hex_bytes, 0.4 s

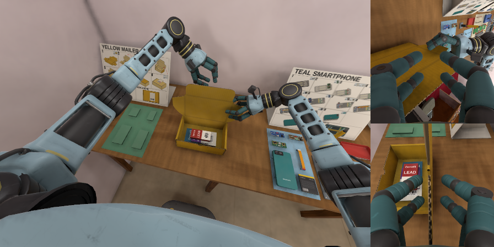R 203 472 400, -80 58 16, 21 3 98, 25, tips 18 -21 131, 19 21 131, -19 21 131, -19 -21 131. L 105 356 469, 68 71 -21, 68 -71 -20, 24, tips 18 18 131, 19 -22 131, -19 -21 131, -19 21 131. Base. Head 12 55. Camera 628, 0 82 57, 100 0 0

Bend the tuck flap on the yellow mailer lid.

800800800800800800C528008008008008008008008008008008008007FB7FB803800800800EB58007BA80080083980080083A8008007AA800800800800800800
